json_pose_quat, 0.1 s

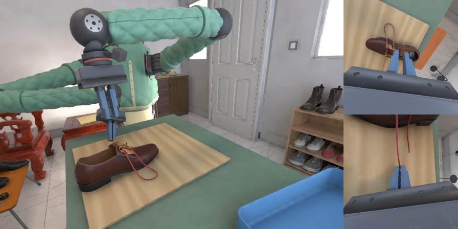R 661 31 43, 62 4 -78, 58 -70 42, 3. L 863 115 210, 13 11 -99, 64 -77 0, 12. Base. Camera 1296 260 344, -95 3 -32, 5 100 -5
{"right": {"position": [0.661, 0.031, 0.043], "rotation": [0.110, 0.867, 0.374, 0.310], "gripper": 0.003}, "left": {"position": [0.863, 0.115, 0.210], "rotation": [0.028, -0.938, -0.337, -0.081], "gripper": 0.012}, "base": [0.000, 0.000, 0.000]}

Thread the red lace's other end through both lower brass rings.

{"right": {"gripper": 0.006}, "left": {"position": [0.863, 0.115, 0.217], "rotation": [0.029, -0.937, -0.337, -0.082]}}
